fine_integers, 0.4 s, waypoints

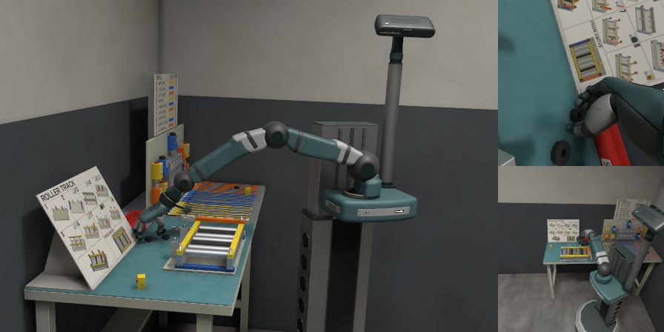R -84 -745 18, -26 -4 -96, 15 -99 0, 37, tips 15 21 124, 24 73 126, 6 73 125. Base. Camera 1681 -941 628, -94 30 -19, 29 96 4
-8364,-74508,1752,30819,2304,-4188,3719,1503,2050,12411,2368,7273,12559,624,7266,12510,0,0,0

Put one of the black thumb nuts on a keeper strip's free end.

-8387,-74487,1663,30843,2310,-4194,2694,1503,2450,12411,2365,6674,12559,623,6674,12518,-2,0,-5
